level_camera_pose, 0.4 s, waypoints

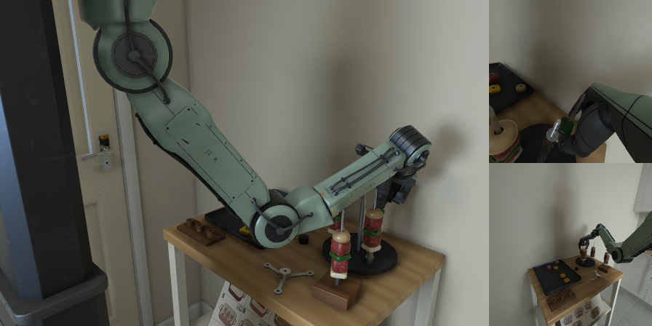R 355 460 988, -22 96 16, 56 -1 83, 26, tips 19 24 149, 20 87 150, 8 52 86, -14 49 76. Base. Camera 584, 0 32 95, 100 1 0
R589615497478596516556499583026t500500500i500500500m500500500r500500500 B500500500

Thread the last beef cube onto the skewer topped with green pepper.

R589613497477596515556500583027i499501500m499500503r500500503 B501500500
